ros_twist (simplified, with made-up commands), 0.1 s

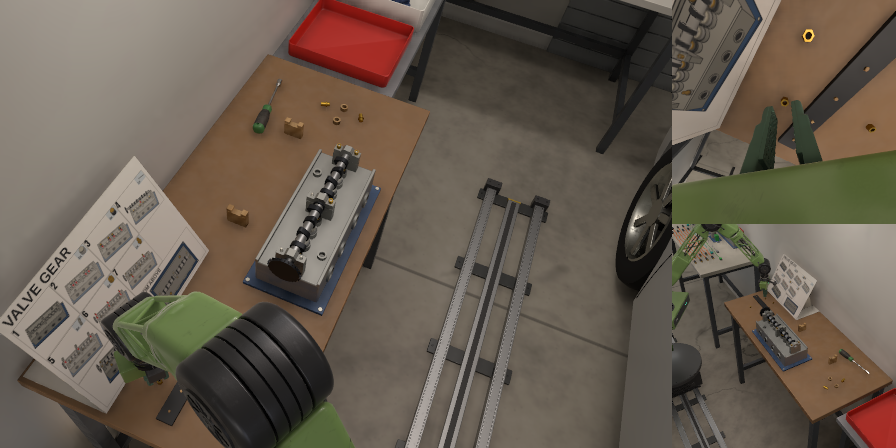R 785 163 27, 0 0 -100, -8 -100 0, 20. Base. Camera 287 197 1205, 45 -38 -81, -53 -84 11

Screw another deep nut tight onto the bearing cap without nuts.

twist: {linear: {x: -0.001, y: 0.002, z: -0.059}, angular: {x: 0.00, y: 0.00, z: 0.00}}
gripper: {position: 0.020}
cmd_vel: {linear: {x: 0.000, y: 0.000}, angular: {z: 0.00}}
